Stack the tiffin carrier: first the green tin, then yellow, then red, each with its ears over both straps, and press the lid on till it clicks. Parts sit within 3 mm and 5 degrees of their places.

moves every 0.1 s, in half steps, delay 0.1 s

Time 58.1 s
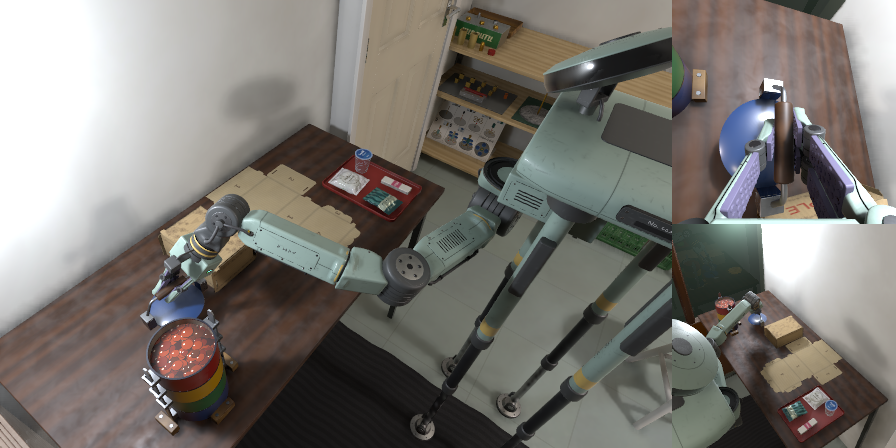C546 R425698389443580480429465561016e547669384

R501490498
R501474496
R503450493500498500500
R502430490
R504414484500496500500
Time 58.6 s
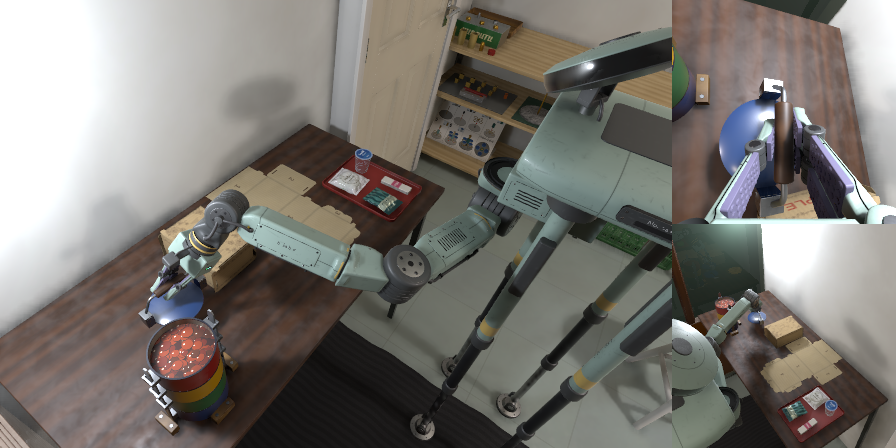C546 R425694389443580480429465561016e546667385

R504404478
R507400471499496502500
R509402465499496502500
R513406456500496500500
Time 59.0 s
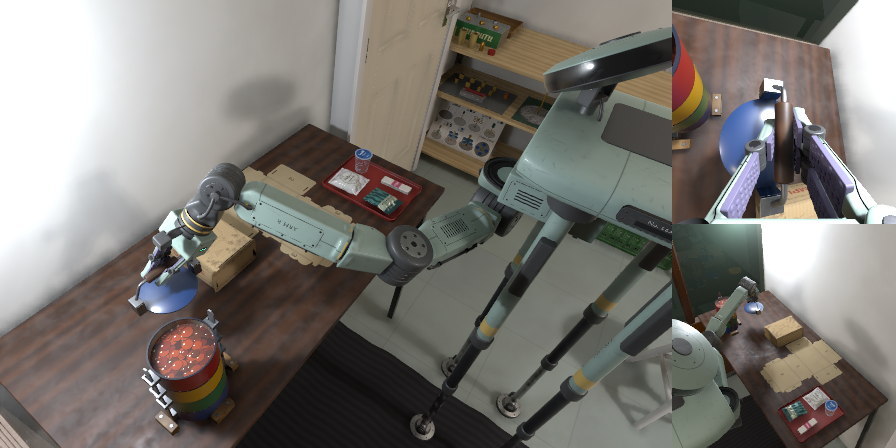C546 R426676385443580479428465560016e545656389

R516412446500496500500
R521424439
R526436433499496502500
R530454428
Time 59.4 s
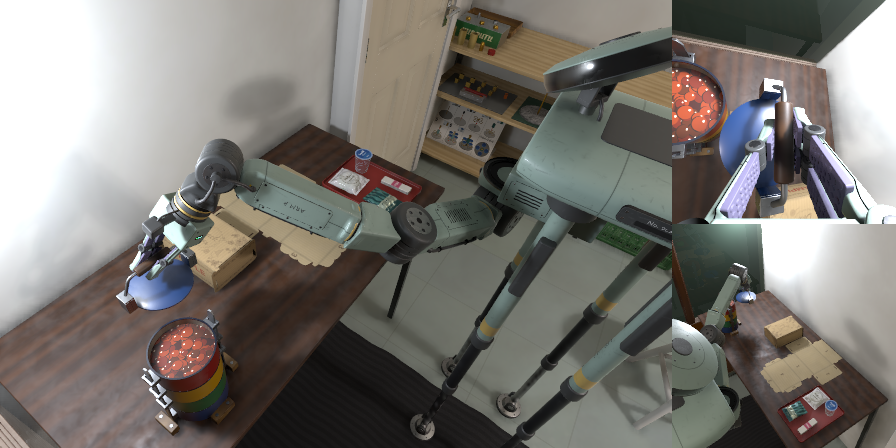C546 R430655373444580478427464558016e545645394

R533468425498496499500
R533484429498496499500
R528498442500496500500
R519508460
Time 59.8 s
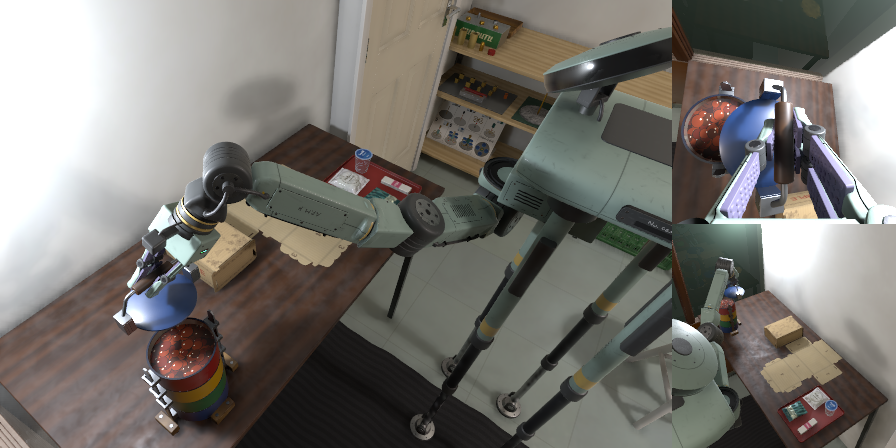C546 R436647358444579476425464556016e548641393

R512510479
R505506493
hold
R500498500
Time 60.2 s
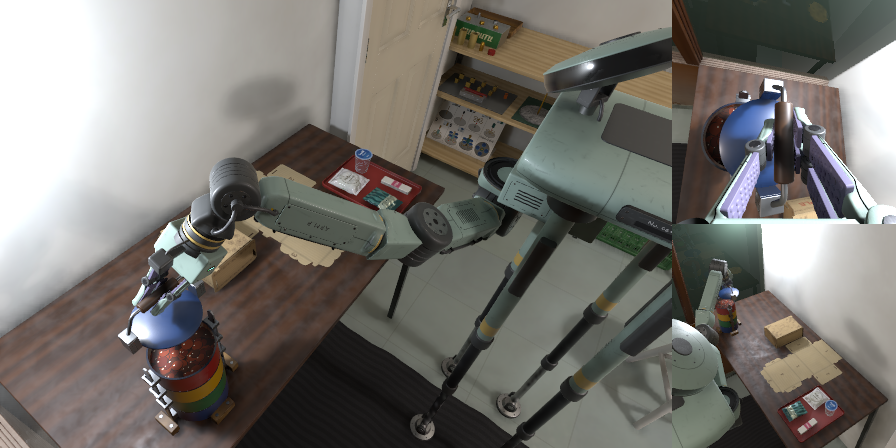C546 R439649352444579475425464555016e551642389

hold
hold
hold
R506502496
R511504489
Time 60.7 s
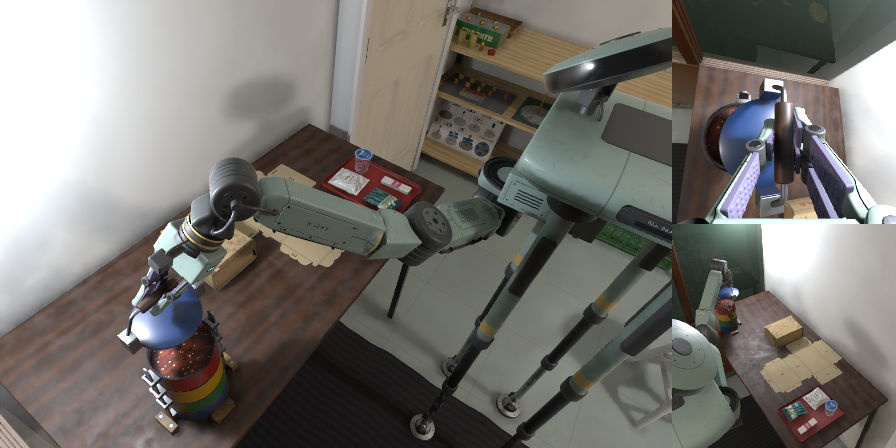C546 R439649352444579475425464555016e550642389

R519510479
R523514474
R522516476
R516516485
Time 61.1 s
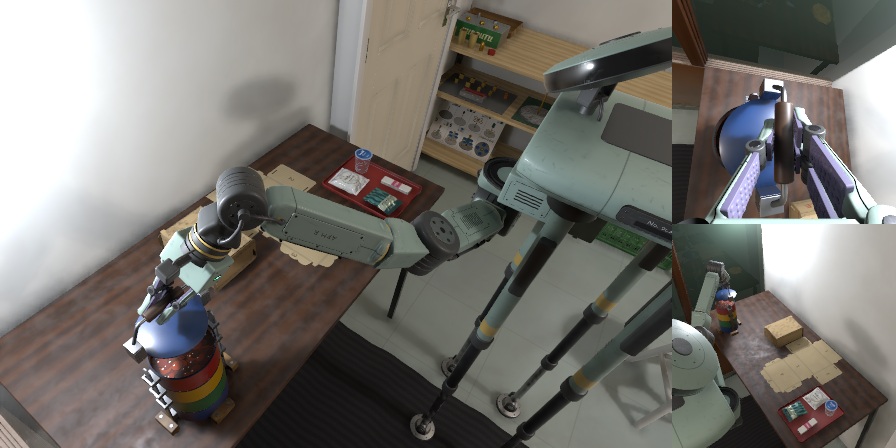C546 R442650349444579475424464555016e554644384

R509514493
R503514497
R501514498
R500514500
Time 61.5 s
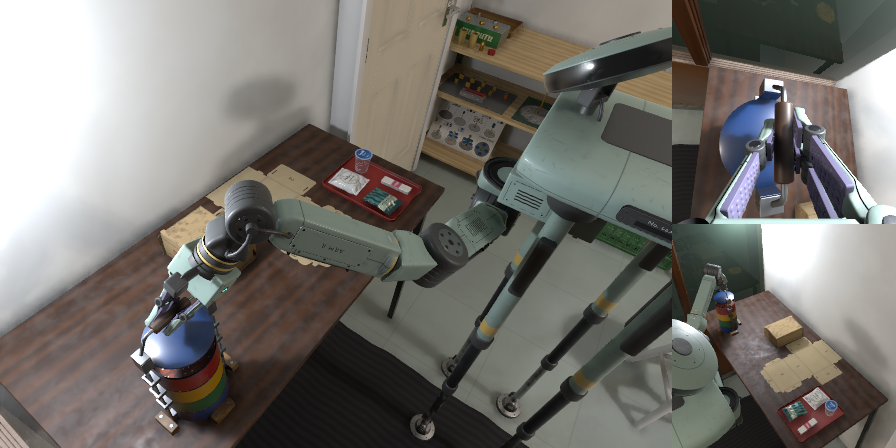C546 R445654346444579475425464555016e557647380

R499510502
hold
R500502500
hold
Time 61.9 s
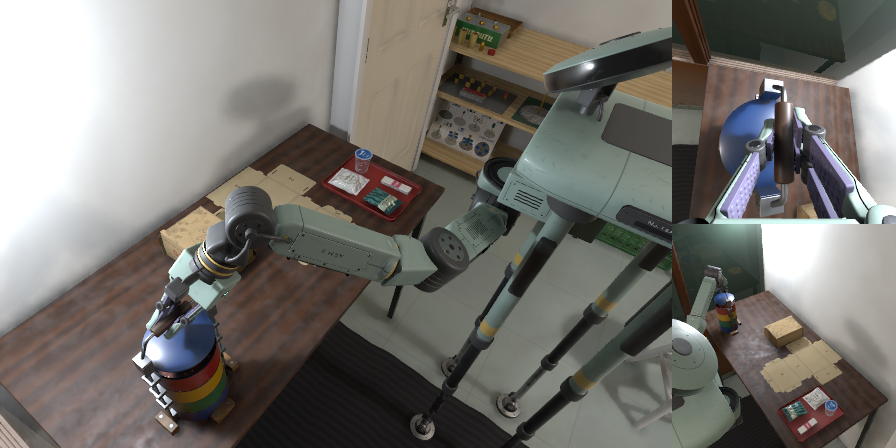C546 R445656346444579475425464555016e558648379

hold
hold
R500504500
R500510500
R500522500
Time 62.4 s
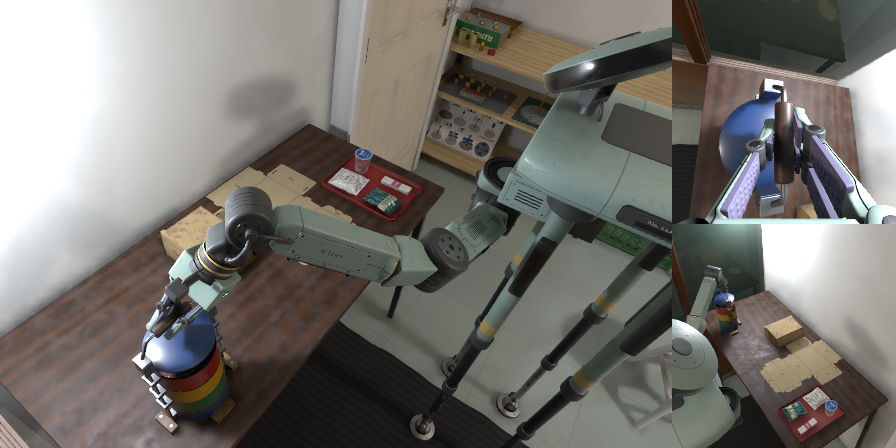C546 R445657346444579475425464555016e558648379

R502526501
R503524499
R500514500500500500510
hold
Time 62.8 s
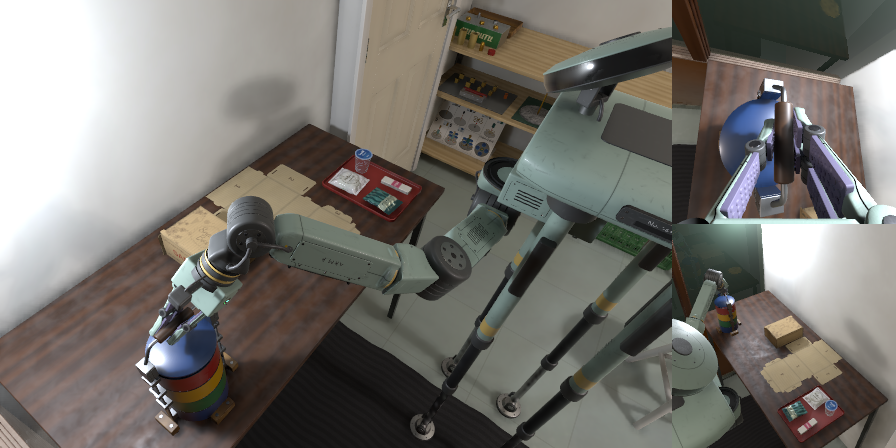C546 R445662346444579475425464555016e559651376

hold
hold
R500502500
R500506500498500495500
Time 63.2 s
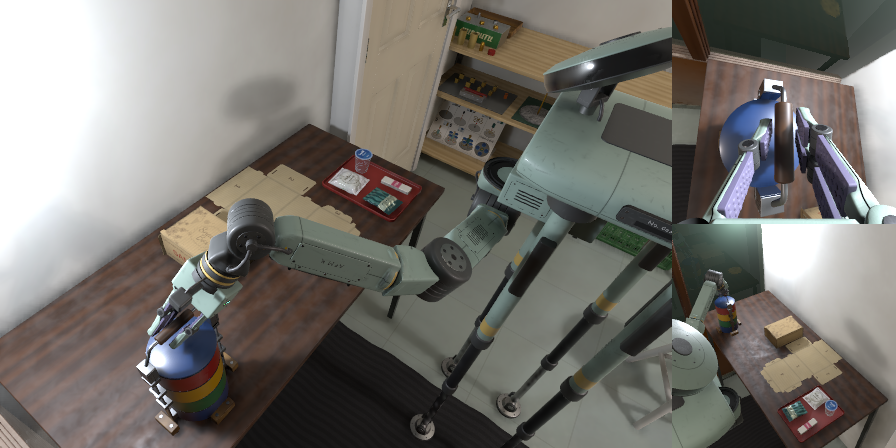C546 R445662346444579475424464555026e559652376

R497510501493500491500
R497516503487500484500
R499522502484500479500
R500522500486500480500
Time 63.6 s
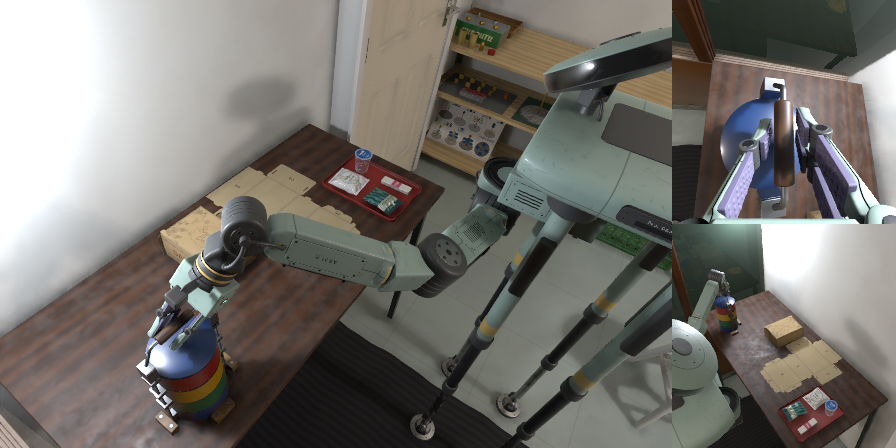C546 R444664346448581473423470556026e557651379

R498522499490498486500
R498522499
R498520499499500497500
R499526497
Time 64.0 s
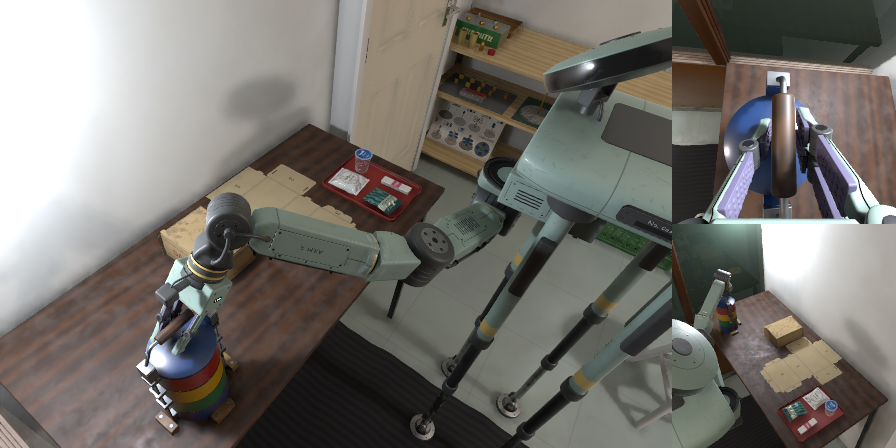C546 R444669347458584465420484558026e553650383

R497534497
R495538496
R495540496
hold
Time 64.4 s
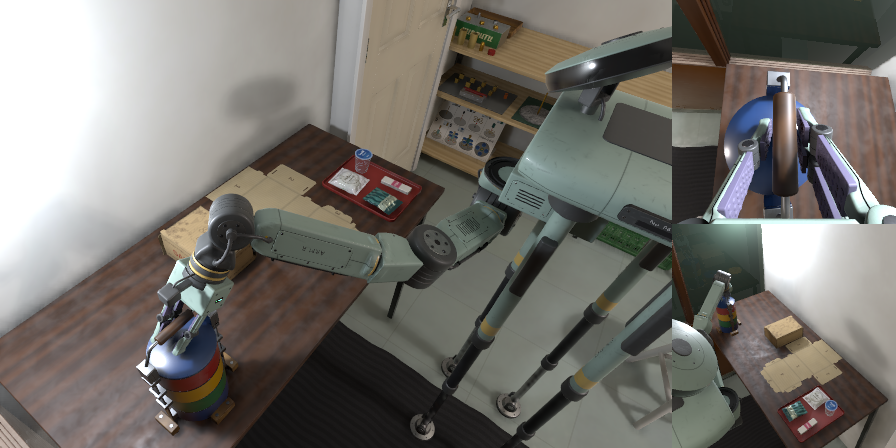C546 R444669346457583464420484558026e553651382

hold
R495534496501500496504
R497526497
R499512497
